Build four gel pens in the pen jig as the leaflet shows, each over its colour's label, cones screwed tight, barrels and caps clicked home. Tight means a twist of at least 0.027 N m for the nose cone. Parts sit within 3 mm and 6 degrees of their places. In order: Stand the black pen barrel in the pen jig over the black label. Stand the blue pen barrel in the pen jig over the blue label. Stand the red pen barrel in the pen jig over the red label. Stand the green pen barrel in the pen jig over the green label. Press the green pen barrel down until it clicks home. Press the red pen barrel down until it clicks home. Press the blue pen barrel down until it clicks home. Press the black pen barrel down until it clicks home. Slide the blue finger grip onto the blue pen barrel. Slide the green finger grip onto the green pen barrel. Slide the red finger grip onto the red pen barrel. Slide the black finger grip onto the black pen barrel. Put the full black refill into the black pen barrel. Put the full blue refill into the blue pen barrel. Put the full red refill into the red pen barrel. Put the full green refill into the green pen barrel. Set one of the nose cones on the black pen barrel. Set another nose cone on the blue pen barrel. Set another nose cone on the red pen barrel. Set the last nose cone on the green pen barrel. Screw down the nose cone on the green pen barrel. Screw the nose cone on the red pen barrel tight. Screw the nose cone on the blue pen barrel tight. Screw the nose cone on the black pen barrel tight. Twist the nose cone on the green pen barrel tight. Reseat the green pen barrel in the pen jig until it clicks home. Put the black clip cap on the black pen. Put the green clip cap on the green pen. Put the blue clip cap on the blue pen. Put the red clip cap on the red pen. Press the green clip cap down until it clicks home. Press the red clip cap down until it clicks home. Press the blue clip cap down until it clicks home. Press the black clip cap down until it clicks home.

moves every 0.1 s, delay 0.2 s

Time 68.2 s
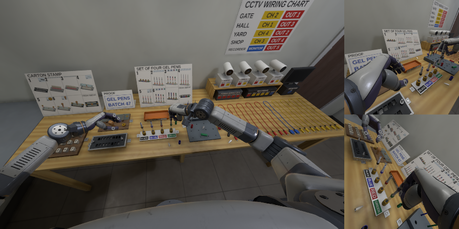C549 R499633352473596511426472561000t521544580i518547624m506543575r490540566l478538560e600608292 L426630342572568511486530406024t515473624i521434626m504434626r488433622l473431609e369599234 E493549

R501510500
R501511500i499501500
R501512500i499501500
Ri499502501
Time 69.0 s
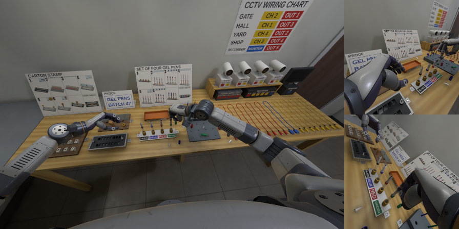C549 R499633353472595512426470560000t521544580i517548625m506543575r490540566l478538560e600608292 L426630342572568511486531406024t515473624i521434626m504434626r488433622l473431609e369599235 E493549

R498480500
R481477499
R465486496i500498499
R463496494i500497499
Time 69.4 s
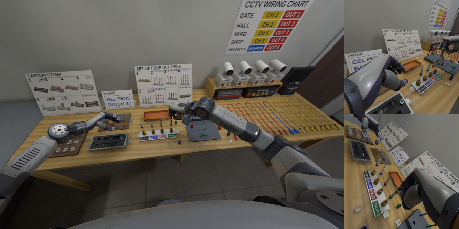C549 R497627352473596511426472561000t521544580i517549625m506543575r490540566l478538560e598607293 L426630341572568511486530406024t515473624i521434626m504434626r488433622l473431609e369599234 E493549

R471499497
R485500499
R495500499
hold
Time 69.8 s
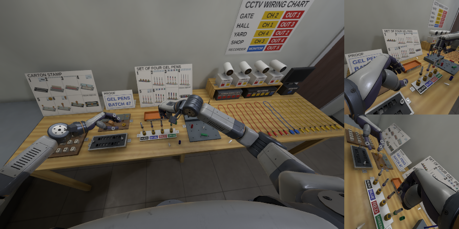C549 R485626351473596511426472561000t521544580i517546624m506543575r490540566l478538560e590610298 L426630342572568511486530406024t515473624i521434626m504434626r488433622l473431609e369599234 E493549

hold
hold
hold
hold
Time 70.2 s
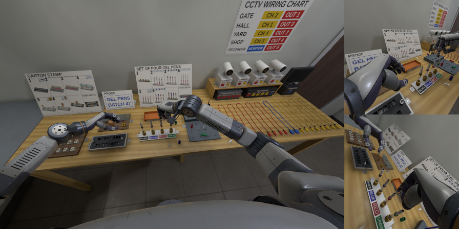C549 R485626351473596511426472561000t521544580i518546624m506543575r490540566l478538560e588610298 L426630342572568511486530406024t515473624i521434626m504434626r488433622l473431609e369599235 E493549

R500508500
R500515501
R500516500
R500511500
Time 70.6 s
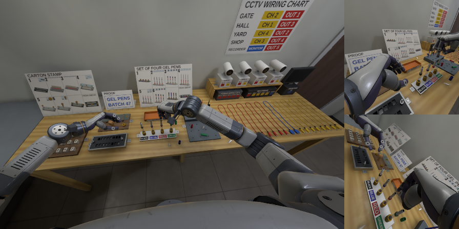C549 R485629351473596511426472561000t521544580i518546624m506543575r490540566l478538560e588611297 L426630342572568511486530406024t515473624i521434626m504434626r488433622l473431609e369599234 E493549

R500508500
R500507500
R500507500
R500509500
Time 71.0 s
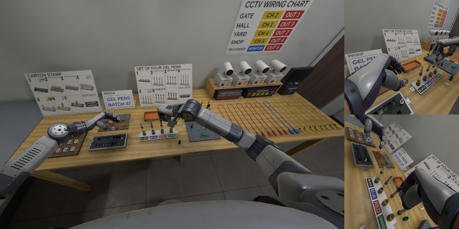C549 R485632351473596511426472561000t521544580i518546624m506543575r490540566l478538560e588612296 L426630342572568511486530406024t515473624i521434626m504434626r488433622l473431609e369599235 E493549

R501511501i500501500
R501513500
R502513500i500502501
hold
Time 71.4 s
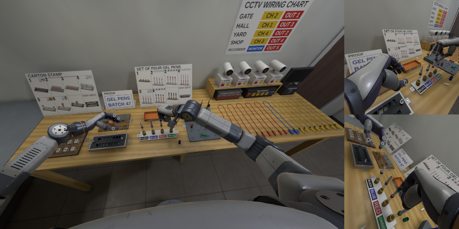C549 R484633351471595512426470560000t521544580i518546623m506543575r490540566l478538560e588613296 L426630342572568511486531406024t515473624i521434626m504434626r488433622l473431609e369599235 E493549

hold
Ri500499500
hold
Ri499501500
Ri499502500
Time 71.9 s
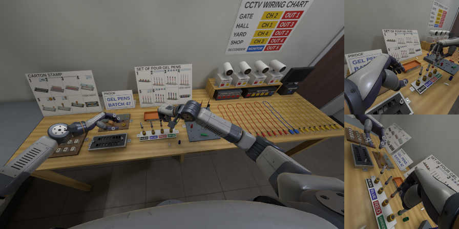C549 R484633351471595512426470560000t521544580i518546624m506543575r490540566l478538560e589613296 L426630342572568511486531406024t515473624i521434626m504434626r488433622l473431609e369599235 E493549

R500504501i499503501
R499488500
R488480499
R471479497
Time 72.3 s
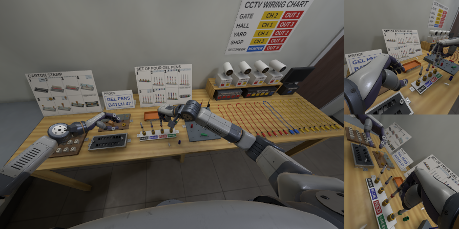C549 R485632351473596511426472561000t521544580i517548624m506543575r490540566l478538560e588612296 L426630342572568511486530406024t515473624i521434626m504434626r488433622l473431609e369599235 E493549

R463490495i500499500
R467497496
R480501498
R492501499
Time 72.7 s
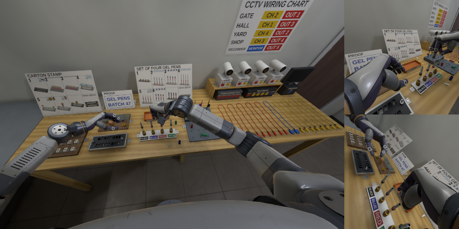C549 R474626350473596511426472561000t521544580i517548625m506543575r490540566l478538560e580612301 L426630342572568511486530406024t515473624i521434626m504434626r488433622l473431609e369599235 E493549

R499500500
hold
hold
hold
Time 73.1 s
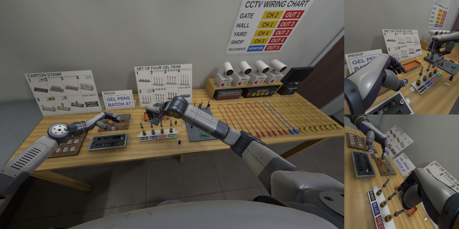C549 R470627349473596511426472561000t521544580i517548624m506543575r490540566l478538560e575613301 L426630342572568511486530406024t515473624i521434626m504434626r488433622l473431609e369599234 E493549

hold
hold
R500508500
R500515500500499500500e503502497
R500516499
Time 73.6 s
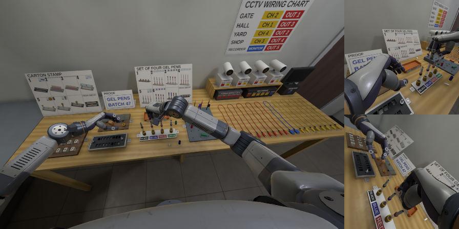C549 R470627349473596511426472561000t521544580i517548624m506543575r490540566l478538560e575613301 L426630342572568511486530406024t515473624i521434626m504434626r488433622l473431609e369599234 E493549

R501511500
R500508500
R500506500
R500506500
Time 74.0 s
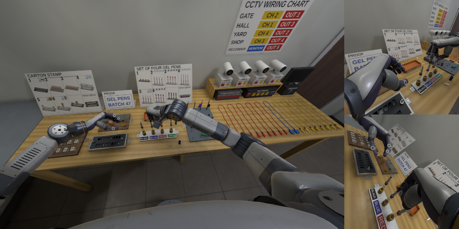C549 R470632349473596511425472560000t521544580i517548624m506543575r490540566l478538560e576614300 L426630342572568511486530406024t515473624i521434626m504434626r488433622l473431609e369599234 E493549

R501508500
R501510501
R501512501
hold
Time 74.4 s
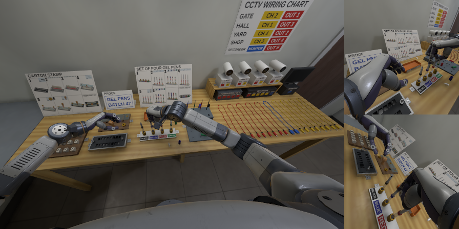C549 R470633349472595511425471560000t521544580i517548625m506543575r490540566l478538560e576615300 L426630342572568511486531406024t515473624i521434626m504434626r488433622l473431609e369599235 E493549

R501512500
hold
Ri500499500
hold
hold
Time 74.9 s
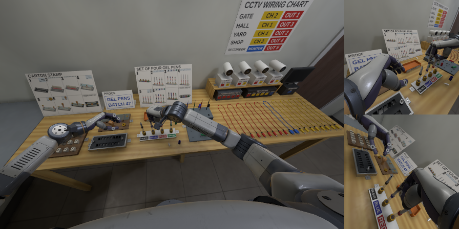C549 R470633350471595512426470560000t521544580i517548625m506543575r490540566l478538560e576615300 L426630342572568511486531406024t515473624i521434626m504434626r488433622l473431609e369599235 E493549

R500495500
R497481500
R481477499
R466485496
R463495494
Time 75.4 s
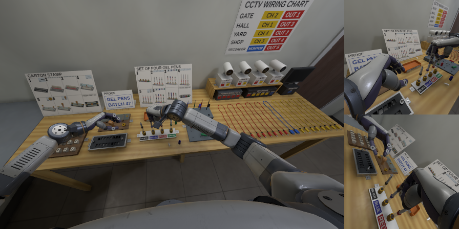C549 R469628349473596511425472560000t521544580i517547624m506543575r490540566l478538560e573613302 L426630341572568511486530406024t515473624i521434626m504434626r488433622l473431609e369599234 E493549

R471499496
R485501499
hold
R500500500
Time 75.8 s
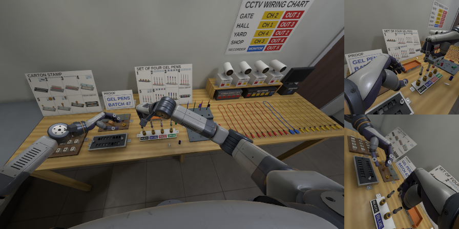C549 R456626347473596510425472560000t521544580i517547624m506543575r490540566l478538560e563613304 L426630342572568511486530406024t515473624i521434626m504434626r488433622l473431609e370599234 E493549

hold
hold
hold
hold
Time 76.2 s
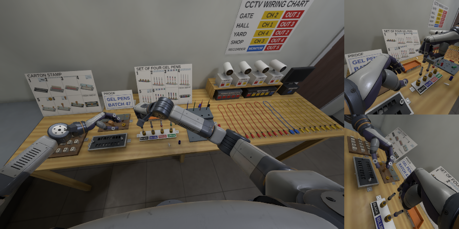C549 R456626348473596511425472560000t521544580i517547624m506543575r490540566l478538560e562613304 L426630342572568511486530406024t515473624i521434626m504434626r488433622l473431609e369599234 E493549

R501500500
hold
hold
hold
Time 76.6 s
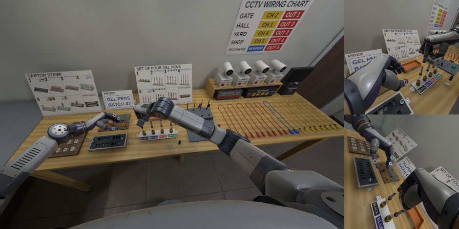C549 R456627347473596511425472560000t521544580i517547624m506543575r490540566l478538560e562613304 L426630342572568511486530406024t515473624i521434626m504434626r488433622l473431609e369599234 E493549

R500508500
R500515500
R500516500
R500511500
R500508500
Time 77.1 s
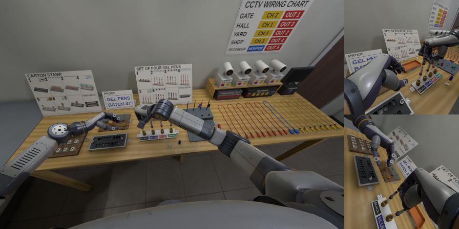C549 R456630347473596510425472560000t521544580i517547624m506543575r490540566l478538560e563614303 L426630342572568511486530406024t515473624i521434626m504434626r488433622l473431609e369599234 E493549

R500507501
R500506501
R500508500i500502501
R500510500
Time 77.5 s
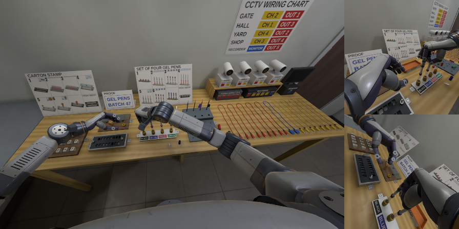C549 R456633348472595511425471560000t521544580i517547624m506543575r490540566l478538560e563616302 L426630342572568511486530406024t515473624i521434626m504434626r488433622l473431609e369599235 E493549

R501512500
R501512500
hold
hold
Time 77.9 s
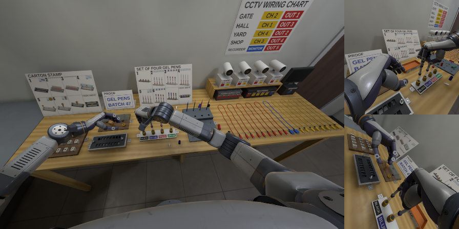C549 R455633348471595512426470560000t521544580i517549625m506543575r490540566l478538560e563616302 L426630342572568511486531406024t515473624i521434626m504434626r488433622l473431609e369599235 E493549

R500498500i500499500
R500486500
R499479501
R500480500e499490509
R500488499
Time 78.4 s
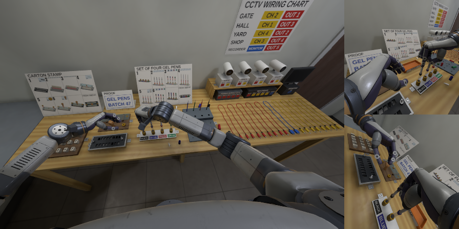C549 R456630347473596511425472560000t521544580i518547624m506543575r490540566l478538560e562614303 L426630341572568511486530406024t515473624i521434626m504434626r488433622l473431609e369599234 E493549

hold
hold
hold
hold
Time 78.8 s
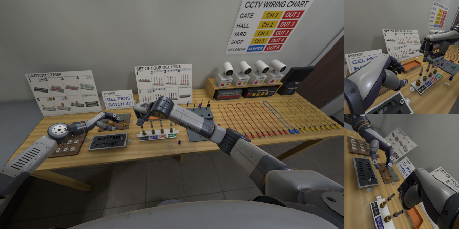C549 R456626348473596511425472560000t521544580i518547624m506543575r490540566l478538560e562613305 L426630342572568511486530406024t515473624i521434626m504434626r488433622l473431609e369599235 E493549

Rt500500502i499504501
Rt499498517i499518504m499501511
Rt497482538i500537504m499511531
Rt495454540i505550501m499540546l501500500
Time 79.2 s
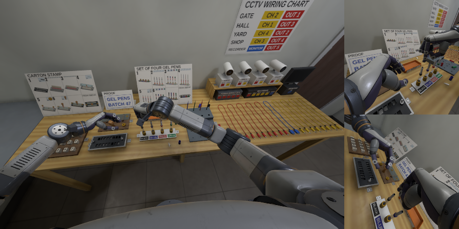C549 R456626348473596511425472560000t521544582i517548625m506543575r490540566l478538560e562613305 L426630342572568511486530406024t515473624i521434626m504434626r488433622l473431609e369599235 E493549

Rt496451523i504540497m501559535
Rt498466505i504524496m501549516
Rt499484498i503512497m501523502
Rt499493498i503507498m500508499
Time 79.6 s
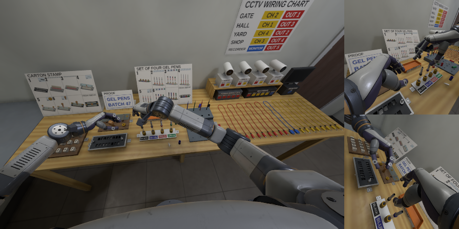C549 R456626348473596511425472560081t516498625i521597627m506592625r490540566l478538560e562613305 L426630342572568511486530406024t515473624i521434626m504434626r488433622l473431609e369599234 E493549

hold
Rm500502500
R509500498500501499500t500516501i500488501m500488500
R525500493498502496500t500517501
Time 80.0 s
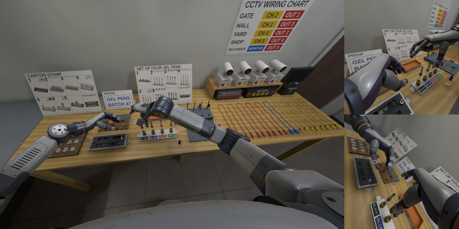C549 R456626348473596511425472560096t515488623i524606624m506606625r490540566l478538560e562613304 L426630342572568511486530406024t515473624i521434626m504434626r488433622l473431609e369599234 E493549

R540501489497503494500t500514501i500488500m500488500
R549501486496504493500t500513500i500489500m500488500
R553501485496504492500t500515500i500488500m500488500
R555501485496504491500t500513500i500489500m500488500
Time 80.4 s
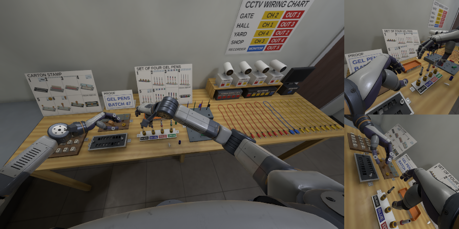C549 R465626345477597509426476563074t515504624i524593625m506594625r490540566l478538560e569613303 L426630342573568511486530406024t515473624i521434626m504434626r488433622l473431609e369599234 E493549

R555502485496504491500t500510500i500489500m500488500
R555504485495504491500t500509500i500488500m500488500
R551512486495503492500t500507500i500489500m500489500
R545525487496502493500t500502499i500498499m500498499r500500499l501501499e538493479
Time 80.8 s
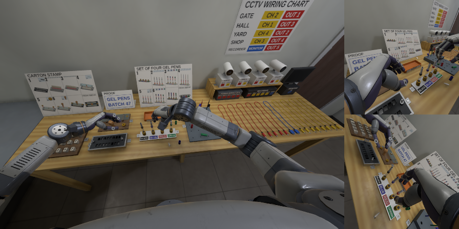C549 R490627338490599505428489569039t515521625i524576626m506576625r490540566l478538560e589610298 L426630342572568511486530406024t515473624i521434626m504434626r488433622l473431609e369599234 E493549

R538538489498502495500t500502500i500497500m500496500r500501500l500501500
R528546492499501497500t500502500i500497500m500498500l500500499
R519545495499501498500t500503500r500500498l500500498
R512534497i500499500r500499500l501500500
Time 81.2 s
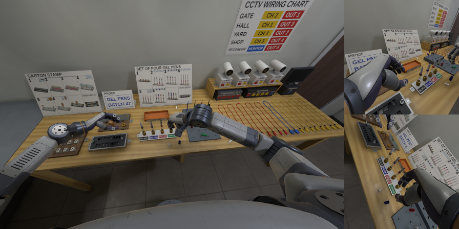C549 R507638333498600501430498571027t515526624i524568625m506568625r490540566l478539560e603609287 L426630342572568511486530406024t515473624i521434626m504434626r488433622l473431609e369599234 E493549

R507520498t500499500r500500501
R503509499t500499500
R501502500
hold
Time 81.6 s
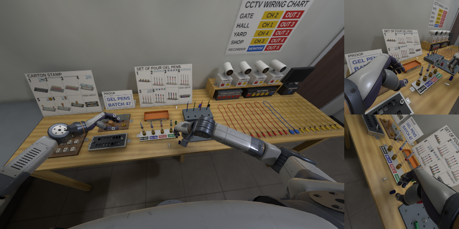C549 R512650331499600500430500572024t515528624i524566625m506567625r490540566l479539559e606611283 L426630342572568511486530406024t515473624i521434626m504434626r488433622l473431609e369599234 E493549

hold
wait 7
R499510501
R499519501
R500524501499500500500
